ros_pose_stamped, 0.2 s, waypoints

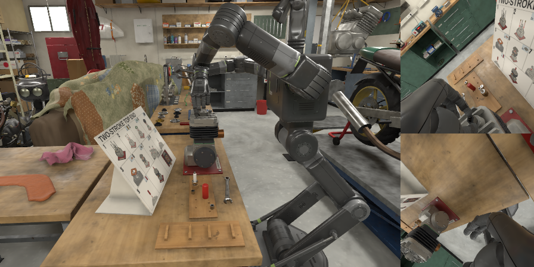R 411 -304 264, -26 97 0, 2 1 -100, 66, tips 15 6 124, 24 87 125, 6 88 126, -10 40 66, -21 39 59. L 408 73 255, 0 -1 -100, -4 -100 1, 4, tips 15 -33 124, 16 -61 125, 6 -43 74, -10 -40 66, -21 -39 60. Base. Camera 364 1035 499, 3 -94 -33, -100 -3 -2
right_pose: {position: {x: 0.4113, y: -0.3038, z: 0.2640}, orientation: {x: -0.700, y: -0.100, z: 0.086, w: 0.702}}
right_gripper: {position: 0.0662}
right_thumb: {thumb_x: 0.0152, thumb_y: 0.0061, thumb_z: 0.1245}
right_index: {index_x: 0.0235, index_y: 0.0869, index_z: 0.1253}
right_middle: {middle_x: 0.0062, middle_y: 0.0876, middle_z: 0.1255}
right_ring: {ring_x: -0.0096, ring_y: 0.0404, ring_z: 0.0657}
right_little: {little_x: -0.0210, little_y: 0.0388, little_z: 0.0591}
left_pose: {position: {x: 0.4079, y: 0.0727, z: 0.2548}, orientation: {x: 1.000, y: -0.018, z: 0.002, w: 0.003}}
left_gripper: {position: 0.0044}
left_thumb: {thumb_x: 0.0150, thumb_y: -0.0326, thumb_z: 0.1242}
left_index: {index_x: 0.0155, index_y: -0.0606, index_z: 0.1251}
left_middle: {middle_x: 0.0064, middle_y: -0.0434, middle_z: 0.0742}
left_ring: {ring_x: -0.0097, ring_y: -0.0402, ring_z: 0.0662}
left_little: {little_x: -0.0213, little_y: -0.0393, little_z: 0.0595}
base: {forward: 0.0000, left: 0.0000, turn_left: 0.000}

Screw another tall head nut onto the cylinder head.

right_pose: {position: {x: 0.4114, y: -0.3039, z: 0.2640}, orientation: {x: -0.699, y: -0.100, z: 0.086, w: 0.702}}
right_thumb: {thumb_x: 0.0145, thumb_y: 0.0056, thumb_z: 0.1247}
right_middle: {middle_x: 0.0062, middle_y: 0.0879, middle_z: 0.1255}
right_ring: {ring_x: -0.0097, ring_y: 0.0401, ring_z: 0.0649}
right_little: {little_x: -0.0208, little_y: 0.0388, little_z: 0.0591}
left_pose: {position: {x: 0.4092, y: 0.0728, z: 0.2539}, orientation: {x: 0.985, y: -0.174, z: 0.001, w: 0.003}}
left_gripper: {position: 0.0006}
left_thumb: {thumb_x: 0.0160, thumb_y: -0.0486, thumb_z: 0.1192}
left_index: {index_x: 0.0175, index_y: -0.0476, index_z: 0.1201}
left_middle: {middle_x: 0.0064, middle_y: -0.0433, middle_z: 0.0714}
left_ring: {ring_x: -0.0097, ring_y: -0.0402, ring_z: 0.0634}
left_little: {little_x: -0.0210, little_y: -0.0393, little_z: 0.0566}
